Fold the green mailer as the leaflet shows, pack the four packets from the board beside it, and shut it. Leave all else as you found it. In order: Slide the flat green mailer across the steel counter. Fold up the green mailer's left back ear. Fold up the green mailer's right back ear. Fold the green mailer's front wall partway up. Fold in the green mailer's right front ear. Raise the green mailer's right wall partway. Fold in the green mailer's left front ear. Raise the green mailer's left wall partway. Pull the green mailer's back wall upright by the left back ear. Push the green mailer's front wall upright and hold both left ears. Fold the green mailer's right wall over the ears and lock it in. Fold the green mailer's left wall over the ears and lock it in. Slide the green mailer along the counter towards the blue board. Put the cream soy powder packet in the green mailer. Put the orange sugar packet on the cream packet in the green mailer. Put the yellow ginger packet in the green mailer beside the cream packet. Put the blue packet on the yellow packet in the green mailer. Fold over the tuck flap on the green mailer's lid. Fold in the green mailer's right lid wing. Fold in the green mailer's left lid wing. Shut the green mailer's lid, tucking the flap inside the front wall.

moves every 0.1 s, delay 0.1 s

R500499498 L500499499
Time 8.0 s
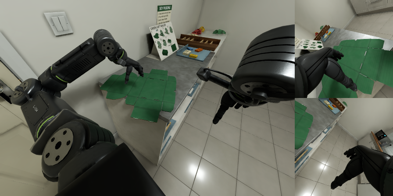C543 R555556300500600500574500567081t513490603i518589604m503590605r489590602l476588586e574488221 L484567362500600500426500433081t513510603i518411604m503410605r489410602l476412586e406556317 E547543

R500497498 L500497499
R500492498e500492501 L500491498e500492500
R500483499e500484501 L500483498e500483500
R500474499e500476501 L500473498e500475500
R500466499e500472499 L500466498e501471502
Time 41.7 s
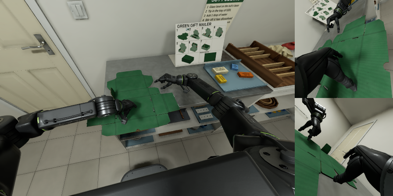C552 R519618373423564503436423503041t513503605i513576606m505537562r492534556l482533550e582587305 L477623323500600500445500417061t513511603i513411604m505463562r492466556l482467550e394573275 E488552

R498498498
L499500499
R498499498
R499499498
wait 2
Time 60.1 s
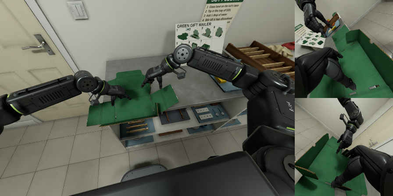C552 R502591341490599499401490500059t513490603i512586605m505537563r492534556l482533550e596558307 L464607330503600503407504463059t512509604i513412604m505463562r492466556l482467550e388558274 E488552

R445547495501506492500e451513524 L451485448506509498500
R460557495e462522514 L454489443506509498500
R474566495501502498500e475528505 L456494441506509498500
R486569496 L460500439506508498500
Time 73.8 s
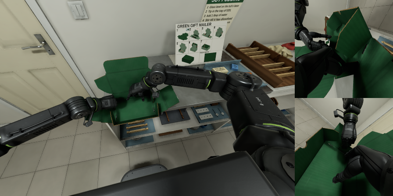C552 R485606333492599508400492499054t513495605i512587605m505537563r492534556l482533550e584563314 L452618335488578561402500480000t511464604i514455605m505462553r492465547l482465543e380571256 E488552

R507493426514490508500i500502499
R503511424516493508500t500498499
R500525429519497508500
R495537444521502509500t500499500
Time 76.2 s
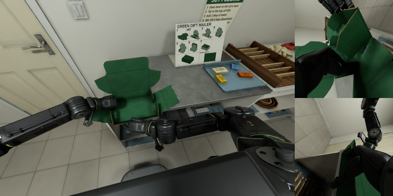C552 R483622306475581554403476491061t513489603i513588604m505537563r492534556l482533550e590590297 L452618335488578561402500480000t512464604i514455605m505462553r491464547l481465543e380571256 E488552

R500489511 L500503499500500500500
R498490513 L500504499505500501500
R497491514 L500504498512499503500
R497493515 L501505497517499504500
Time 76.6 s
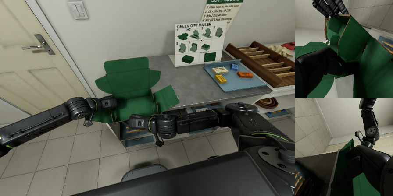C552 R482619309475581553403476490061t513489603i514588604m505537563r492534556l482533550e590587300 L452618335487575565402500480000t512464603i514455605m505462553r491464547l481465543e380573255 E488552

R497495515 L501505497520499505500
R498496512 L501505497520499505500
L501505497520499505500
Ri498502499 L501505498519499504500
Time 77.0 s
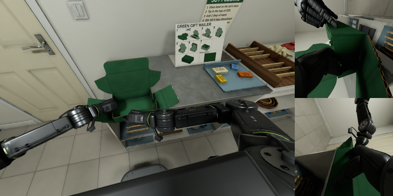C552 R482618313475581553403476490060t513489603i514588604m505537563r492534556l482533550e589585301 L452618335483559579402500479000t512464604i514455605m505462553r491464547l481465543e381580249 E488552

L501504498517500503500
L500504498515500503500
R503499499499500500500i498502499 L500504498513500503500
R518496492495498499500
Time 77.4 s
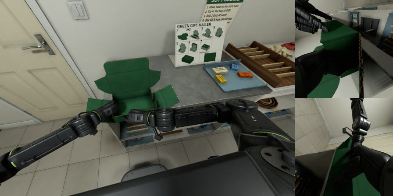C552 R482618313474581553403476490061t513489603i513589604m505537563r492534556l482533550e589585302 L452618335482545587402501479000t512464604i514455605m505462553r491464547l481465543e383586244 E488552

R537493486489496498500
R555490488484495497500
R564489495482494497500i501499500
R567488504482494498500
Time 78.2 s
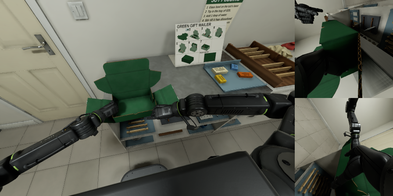C552 R513614312474593526404478486059t513489603i513586605m505537563r492534556l482533550e613559289 L452618335481543588402501479000t512464604i514455605m505462553r491464547l481465543e383587243 E488552

R565492517489497503500
R567494516490497504500
R569496516492497504500
R569500517493498505500
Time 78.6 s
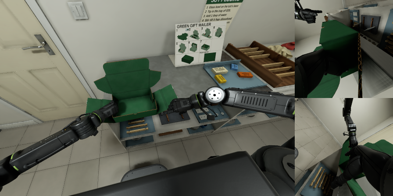C552 R536612317471595513405473486061t513489603i513588604m505537563r492534556l482533550e622551272 L452618335481543588402501479000t512464604i514455605m505462553r491464547l481465543e383587243 E488552

R569503518494499504500
R565507525494499505500
R559511534495499505500
R541515545496498506500
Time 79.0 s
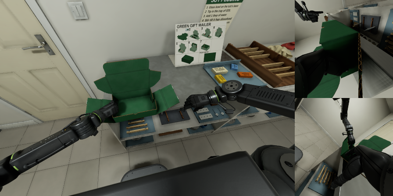C552 R556613324466594507407467487061t513489603i513588604m505537563r492534556l482533550e624550268 L452618335481543588402501479000t512464604i514455605m505462553r491464547l481465543e383587243 E488552

R519519554497498506500e482513548
R503517548e480514546
R497511533
R497505516500500500500
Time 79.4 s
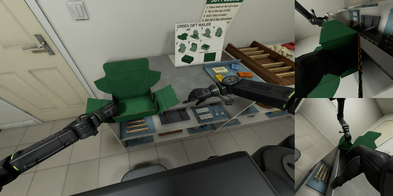C552 R561618337460592503409461486061t513489603i513588604m505537563r492534556l482533550e620553278 L452618335481543588402501479000t512464604i514455605m505462553r491464547l481465543e383587243 E488552

Lt506464475
hold
L499504500503500501500
hold
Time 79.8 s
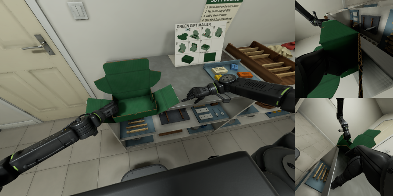C552 R560619340460592503409461486061t513489603i513588604m505537563r492534556l482533550e618554282 L452618335481543588402501479000t512464603i514455605m505462553r491464547l481465543e383587243 E488552

hold
hold
R498500499
L498505500
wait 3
Rm500500501
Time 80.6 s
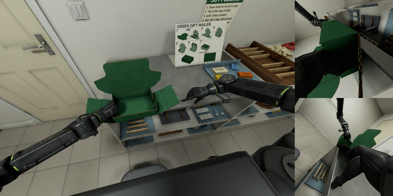C552 R560619340460592503409461486061t513489603i513588604m505537563r492534556l482533550e618554282 L452618335481543588402501479000t512464603i514455605m505462553r491464547l481465543e383587243 E488552

Ri502501500m500501511r500500503l501500501
Ri504501500m499511529r499502522l501498514
Ri504501500m498536539r498522543l499510534
Ri503500500m499546530r496546543l495537539
Rm499540514r499548525l494553522
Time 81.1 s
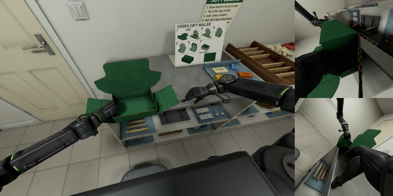C552 R560619340460592503409461486066t513489603i516589604m504546591r491535579l483531565e618554282 L452618335481543588402501479000t512464603i514455605m505462553r491464547l481465543e383587243 E488552

Rm500523502r500533505l494543504
Rm500511500r501517498l499522495
Rt500501500i500501500m500501500r500508498l500507497
R498501499t500506501i500496500m500495500r500498499l501499500 Lt508465475
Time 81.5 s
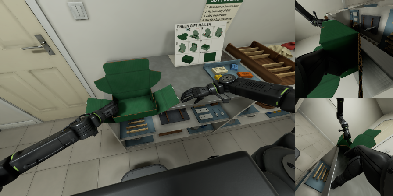C552 R560619340460592503409461486081t513489603i517586605m503588605r490584603l476583588e618554282 L452618335481543588402501479000t512464603i514455605m505462553r491464547l481465543e383587243 E488552

R495504497t500509501i500492500m500489500r500493499l500496502
R489506495t500508501i500496500m500495500r500496500l500495503
R482506494t500506501i501497500m500495500r500495500
R477497494t500507501i500498500m500499500
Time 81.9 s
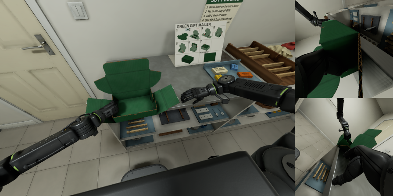C552 R558620339460592503409461486069t513498604i517580606m503580605r490582602l477581589e618555282 L452618335481543588402501479000t512464603i514455605m505462553r491464547l481465543e383587243 E488552

R474482496500499499500t500521500i500490501m500495500
R472470498t500503500i500499500m500499500
R470464499t500515499i500492500m500494500
R467464500t500490499i500504499m500501500
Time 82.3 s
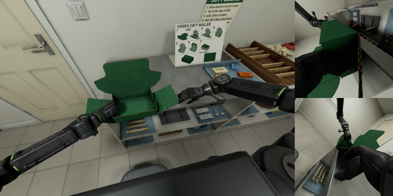C552 R552617338461592503409462486051t513511605i517574606m503577605r490578602l477579590e618554283 L452618335481543588402501479000t512464603i514455605m505462553r491464547l481465543e383587243 E488552

R465466500t500491499
R463470500m500504500
R462473500e493493514
R460477500500500500500m500502500
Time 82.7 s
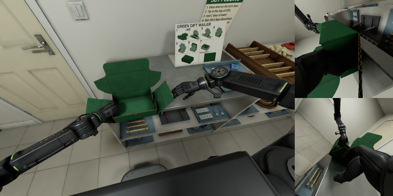C552 R540605338461592503409462485062t513502604i517577605m503577605r490578602l477579590e616552285 L452618335481543588402501479000t512464603i514455605m505462553r491464547l481465543e383587243 E488552

R458480500
R456484500500500499500
R454488499 L499504500
R453493500503499498500
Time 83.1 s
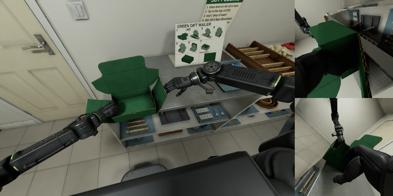C552 R528599339462592503408463485064t513501604i517577605m503578606r490578602l477579590e613550291 L452618335481543589402500479000t513464604i514455605m505462553r491464547l481465543e383587242 E488552

R452497499506498498500
R453504500508496497500m500502499e477497528
R455510501510496496500e474496529
R459519501512496494500e471497529
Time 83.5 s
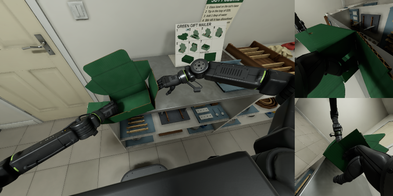C552 R516598339463593506408465482063t513501604i517577605m503576605r490578602l477579590e608550297 L452618335481541589402500479000t514465604i514456605m505462553r491464547l481465543e383588242 E488552

R462529500513497491500e470494529
R466538500514498486500i501509500m500509500
R473542501515501482500t500502500i501507500m500510501r499500500l500499500
R479542502514502481500t500506500i501496500m500500501r500496500l500495501 Lt502460474i508532475
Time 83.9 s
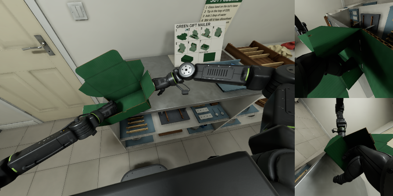C552 R505605341469593518406474476051t513501604i517566605m503563604r490572603l477579590e598548307 L450617335481540589402500479000t519469605i514459604m505462553r491464547l481465543e381587242 E488552

R485535502513502484500t500506500i501495500m501499502r500495499l500495501
R490528500511502487500t500506500i500495500m501496501r500495499l500495500e475482517
R498496501498500501500i500506500m501514501r500502500l499501499e505509496 L499500501500500500500t500455472i507529477
R499488500m500522501r500506500l499501499e504503497 Le501500502
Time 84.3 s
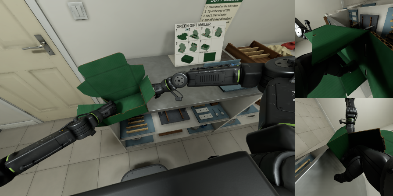C552 R504613342478593530404485477038t513507604i518562606m502553604r490565602l478570593e596546309 L449618335481541589402499480000t520473605i515461603m505462553r491464547l481465543e381586242 E488552

Ri500510499m501526500r500508500l499503499
Ri500509499m502521498r500506500
R499498500500499497500m502520499
R500500500500499498500i500507500m503520500r500501500
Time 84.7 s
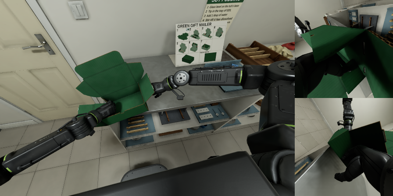C552 R505610342475593525405480478044t513509604i518568605m503564603r490572602l478569593e599547307 L449617335481541589402499480000t520470605i515460603m505462553r491464547l481465543e381584241 E488552

R503505500497499500500i500506500m502520500r500498500 L504502501502499500500
R507511500494500503500i500506500m502520500r500497500 L504502500503499500500
R514518502489500506500m501520500
R521522503486501508500i500503500m501519500
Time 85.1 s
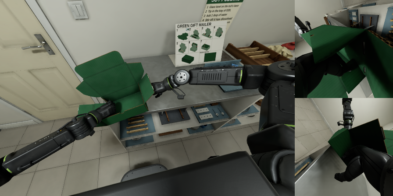C552 R506611342474594523405479478048t513509604i518572605m504568604r490571602l478569593e600549306 L449617335482540590402500480000t520470605i515460603m505462553r491464547l481465543e381585241 E488552

R527522503484501509500i500498500m500516500
R532518503486501509500i500496500m500510500 Lt500459474i508531475
R536512501490501507500i500496500m499503501 L501502500
R538506499493500504500t500493500i500504500m499505500r500507500l500506498
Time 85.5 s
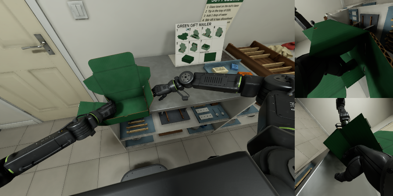C552 R514618343465593507407466483056t513509604i518572605m505584604r490570602l477570593e604559301 L450617334481540590402499480000t517467604i514458604m505462553r491464547l481465543e382586240 E488552

R538502497496500502500t500492500i500506500r500508500 Lt503462475i509533473
R538500496m499503499l500506498e516495483
R538498496i500503500m499499500l499506498 L500502500501500500500
R538498495m499496500l499506498
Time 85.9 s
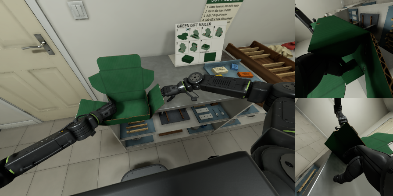C552 R524619342462593503408463485067t513502604i518576605m504588605r489577602l478572592e608560296 L450617334481539590402499479000t517467604i514458604m505462553r491464547l481465543e382586240 E488552

R538499495m499494501l499506498
R538500495m500493500
R538500495m500494500
R538500495
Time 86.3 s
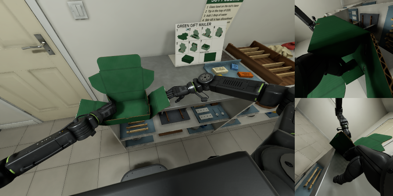C552 R537618341462592503408463485065t513501604i518578605m503581605r489578602l477577591e614557289 L450617334481539590402499479000t517467604i514458604m505462553r491464547l481465543e382586241 E488552

R537501495
R537501495
R537502495 Lt505462476
R535501495
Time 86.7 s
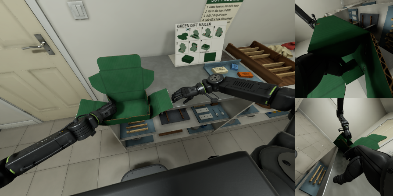C552 R547619339462592503408463485064t513501604i518578605m503578605r489578602l477578591e616557285 L450617335481539590402499479000t517467604i514458604m505462553r491464547l481465543e382586241 E488552

R525501496 L499502500
hold
hold
hold
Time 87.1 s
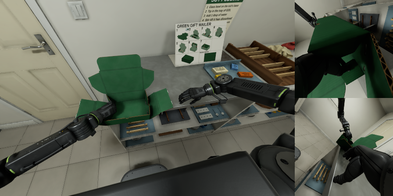C552 R556619338462592503408463485064t513501604i518578605m503578605r489578602l477578591e618556281 L449617335481539590402499479000t517467604i514458604m505462553r491464547l481465543e382586241 E488552

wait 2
Rm500498500
Rt500497500i498504500m500488498r500493500l500499500
Rt500493500i497508500m501471485r500475492l502482502
Rt500490499i496510499m502462466r501460473l505461490
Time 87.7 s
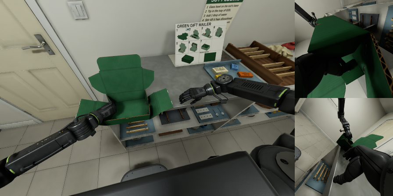C552 R556619338462593503408463485063t513500604i517580605m503571604r489574602l478576591e618556281 L449617335481539590402499479000t517467604i514458604m505462553r491464547l481465543e382586241 E488552

Rt500491499i497507499m502472462r502464461l505457468
Ri498503499r502482463l502475459
Rr501495479
Rm500499496l500501489
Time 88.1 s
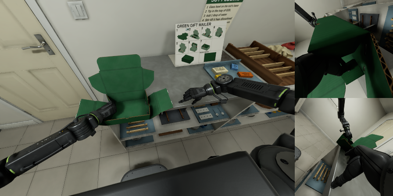C552 R556619338462593503408463485061t513489603i513589604m505537565r491534561l482531558e618556281 L449617335481539590402499479000t517467604i514458604m505462553r491464547l481465543e382586241 E488552

Rr500500497l501501496 Lt506462475
R499497486m500500499
R497493465499501499500
R490490447498502499500l500500499
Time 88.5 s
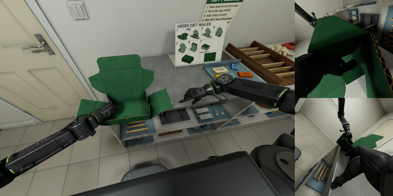C552 R556619337462593503408463485060t513489603i513588604m505536562r492534556l482533551e619555279 L450617334481539590402499479000t518467604i514458604m505462553r491464547l481465543e382586240 E488552

R480489438498502499500
R466490441498501499500
R452492450
R440495463
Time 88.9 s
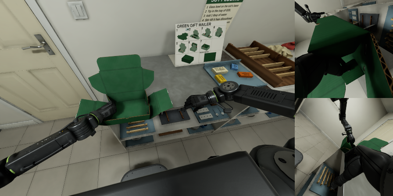C552 R550616320464593502407465487060t513489603i513588604m505536562r492534556l482533550e623551269 L449617335481539590402499479000t518467604i514458604m505462553r491464547l481465543e382586241 E488552

R432498474500499500500
R428500482502499500500e486514536
R427501486503500500500e480515544
R427501487505501499500
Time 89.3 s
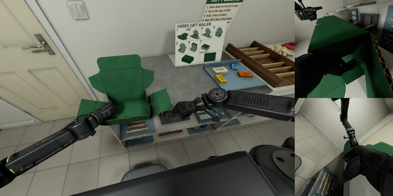C552 R533616312465594502407466487060t513489603i513588604m505536562r492534556l482533550e622553274 L449617335481539590402499479000t518467604i514458604m505462553r491464547l481465543e382586241 E488552

R429501487507502498500
R432499486509502498500
R436498486510503498500e463519546 Lt506463476
R439498486510503498500
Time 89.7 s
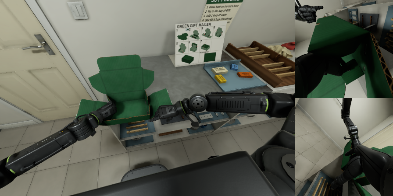C552 R509617308469595509406470486060t513489603i513588604m505536562r492534556l482533550e610558294 L450617335481539590402499479000t518467604i514458604m505462553r491464547l481465543e382586241 E488552

R438499487513506498500
R435500489517508498500
R437500493521511499500
R443499496523513500500
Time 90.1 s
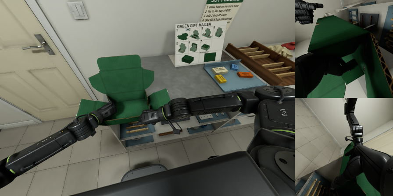C552 R491618305474594523404476486060t513489603i513588604m505536562r492534556l482533550e596573304 L450617335481539590402499479000t518467604i514458604m505462553r491464547l481465543e382586241 E488552

R454500501524514501500
R465501504523513502500
R477500507519511502500 L499502501498501499500
R487499509 L499502501493502498500
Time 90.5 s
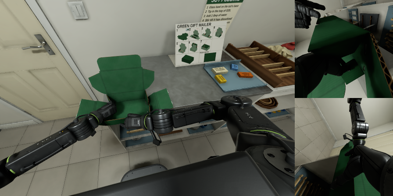C552 R478618305478587544403479492060t513489603i513588604m505536562r492534556l482533550e584586305 L450617335481539590402499479000t518467604i514458604m505462553r491464547l481465543e382586241 E488552

R496499512 L500502503489503497500
R501499515 L501502507486503496500
R506499519501500500500 L504502512488502496500t507462476
R509499523501499500500i499502499 L506502515
